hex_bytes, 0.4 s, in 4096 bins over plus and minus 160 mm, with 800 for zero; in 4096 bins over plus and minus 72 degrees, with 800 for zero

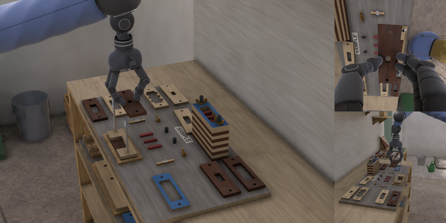R -153 819 1658, 1 100 1, -94 1 -35, 33, tips 0 -31 177, 15 25 179, -15 25 178. Base. Camera 1025, -1 47 88, 100 3 0

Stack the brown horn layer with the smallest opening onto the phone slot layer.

84A95980E800800800E11800800800800800800800800800800800800
